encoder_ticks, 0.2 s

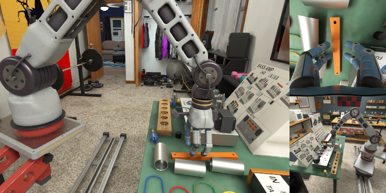R joints 71 40 102 1 38 -101, 477 -535 41, 1 0 -100, 87 49 1, 36, tips 18 -26 146, 18 26 147, -18 25 146, -18 -26 147. Torso joints 385. Camera -29 -609 391, 83 44 -34, 47 -88 1
2856,2504,3207,2054,2481,904,36,18,-26,146,18,26,147,-18,25,146,-18,-26,147,385

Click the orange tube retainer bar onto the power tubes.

2856,2522,3204,2045,2468,912,37,18,-26,146,18,26,147,-18,26,146,-18,-26,147,385
